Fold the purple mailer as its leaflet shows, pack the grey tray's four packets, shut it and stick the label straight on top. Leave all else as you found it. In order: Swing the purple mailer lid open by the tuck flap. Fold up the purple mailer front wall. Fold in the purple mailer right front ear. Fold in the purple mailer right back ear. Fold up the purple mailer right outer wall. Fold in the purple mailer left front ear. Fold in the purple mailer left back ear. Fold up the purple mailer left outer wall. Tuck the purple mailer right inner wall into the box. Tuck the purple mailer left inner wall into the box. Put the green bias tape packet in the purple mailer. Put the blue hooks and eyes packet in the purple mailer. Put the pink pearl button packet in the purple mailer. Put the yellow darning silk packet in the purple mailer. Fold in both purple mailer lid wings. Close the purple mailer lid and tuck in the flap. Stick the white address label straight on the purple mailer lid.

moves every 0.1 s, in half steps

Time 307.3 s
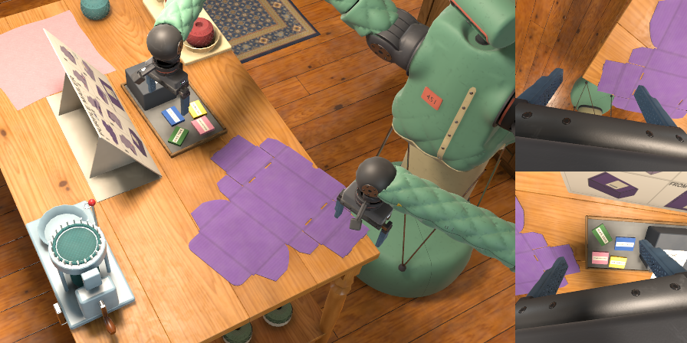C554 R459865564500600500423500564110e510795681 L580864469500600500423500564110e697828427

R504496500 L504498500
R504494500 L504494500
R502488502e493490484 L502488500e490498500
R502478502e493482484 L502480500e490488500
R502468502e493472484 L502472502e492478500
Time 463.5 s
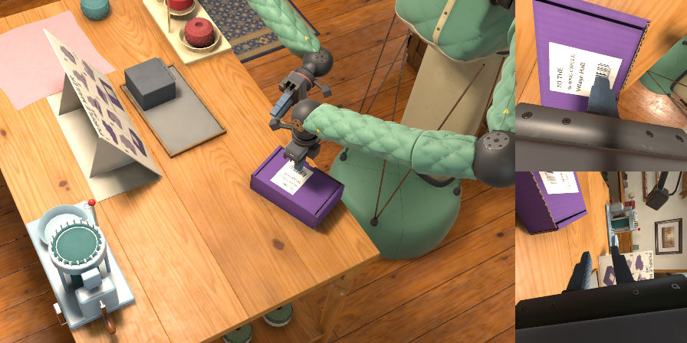C554 R531878565443526422485403479030e486810692 L549894535500600500559500580000e641783467

L502522502
R502498500 L504510500
L504496500
L506472498
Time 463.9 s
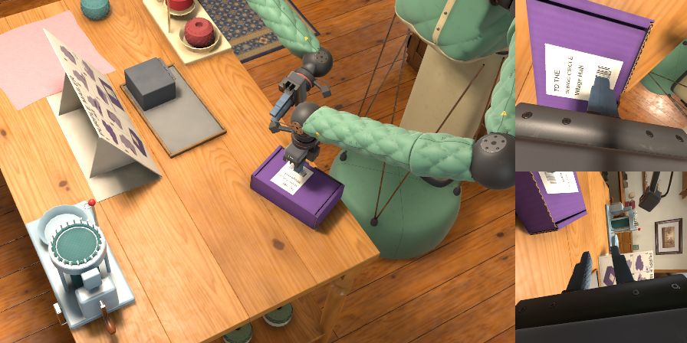C554 R530878565443526422485403479030e486810692 L549895535500600500559500580000e640784467

L512444492500500500513
L531432475e541466484
L554436456500500500521e565462478
L570438441e587466473
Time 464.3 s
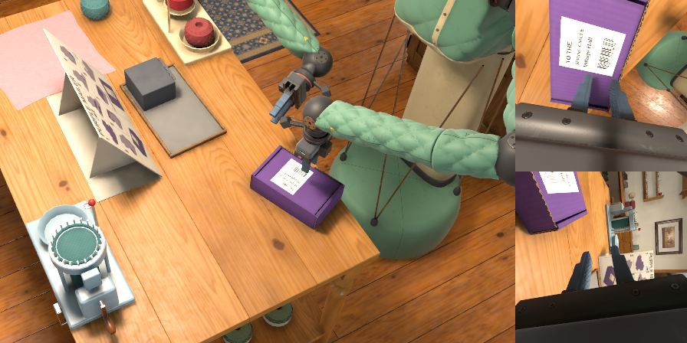C554 R530878565443526422485403479030e486810692 L555884530500600500559500581027e650777464

L574442437500500500513e593470475
L574448437
L568450441
L543466464
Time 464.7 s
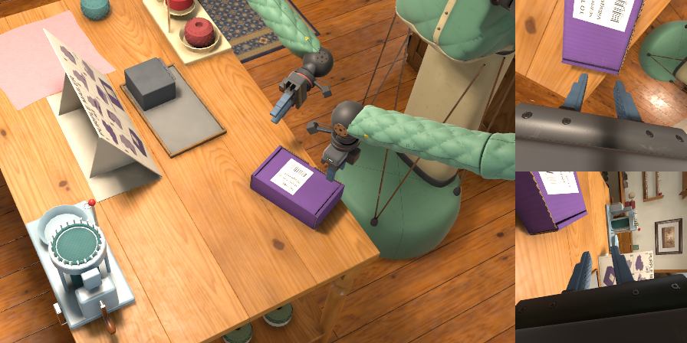C554 R531878565443526422485403479030e486809692 L571872515499600500559500581040e673771459

L516486489
hold
hold
hold
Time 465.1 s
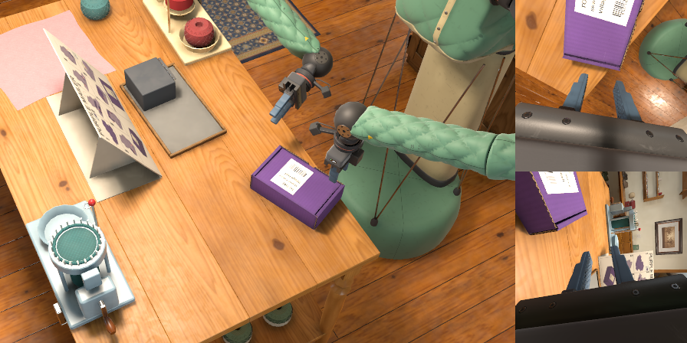C554 R530878565443526422485404479030e486809692 L572871515500600500559500580040e676771458

hold
hold
hold
R502498502 L500498504
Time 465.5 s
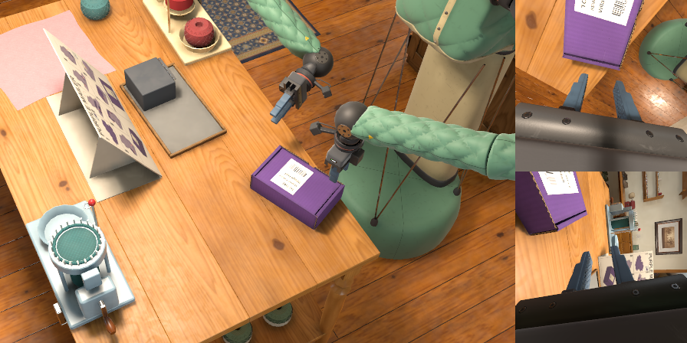C554 R531878565443526422485403479030e486809692 L572871515500600500559500581040e676770458

hold
hold
hold
hold
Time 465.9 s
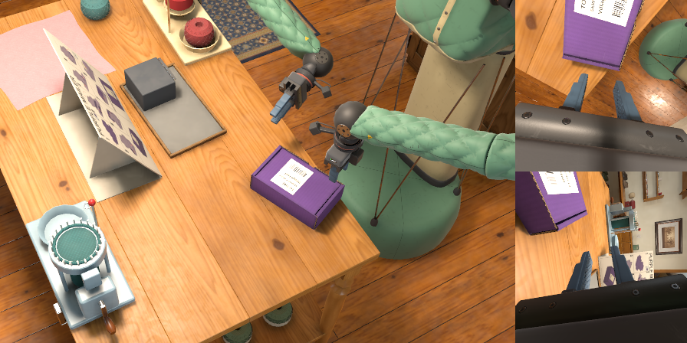C554 R531878565443526422485403479030e486810692 L572871515500600500559500580040e675771458

hold
hold
hold
hold
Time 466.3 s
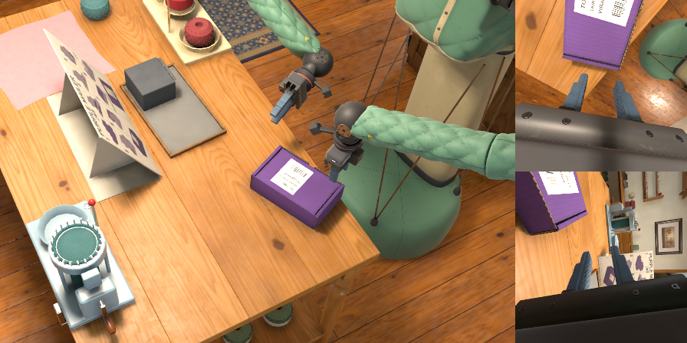C554 R531878565443526422485403479030e486810692 L572871515500600500559500580040e675771458

done
